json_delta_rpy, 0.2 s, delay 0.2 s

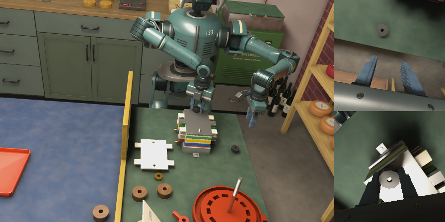R 444 6 121, -1 0 -100, 42 91 0, 33. L 540 219 151, 0 1 -100, -100 0 0, 45. Base. Camera 1625 -255 989, -80 9 -60, 3 99 11

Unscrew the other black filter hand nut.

{"right": {"position": {"x": -0.2, "y": 0.3, "z": 0.1}, "rotation": {"roll": -0.2, "pitch": -0.2, "yaw": 15.3}, "grip": 0.41}}
